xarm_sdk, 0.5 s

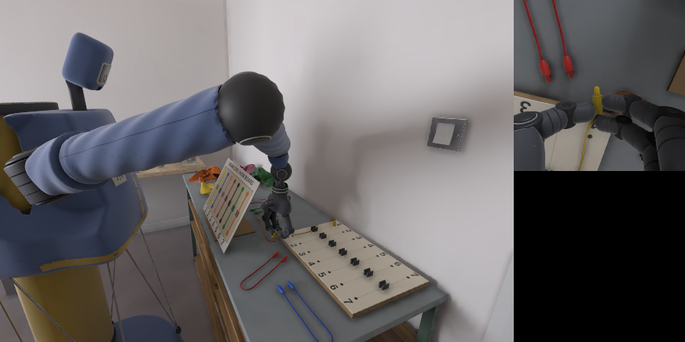R 708 -71 50, -2 5 -100, -46 89 5, 2, tips 0 -16 158, 15 12 161, -15 5 160. Base. Camera 519 -889 566, 13 95 -29, 99 -14 -1
arm.set_servo_cartesian([708.0, -71.4, 50.1, 177.0, 0.1, -152.9])
arm.set_gripper_position(12)
arm.move_thumb(0.0, -16.0, 158.2)
arm.move_index(15.2, 12.1, 160.7)
arm.move_middle(-15.2, 5.3, 159.8)
base.move(0.0, 0.0, 0.0)

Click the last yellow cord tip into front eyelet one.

arm.set_servo_cartesian([705.5, -50.2, 64.2, 171.3, 0.2, -140.7])
arm.set_gripper_position(0)
arm.move_thumb(0.0, -13.5, 157.2)
arm.move_index(15.2, 8.3, 158.8)
arm.move_middle(-15.2, 3.8, 159.0)
base.move(-0.1, 0.2, 0.0)
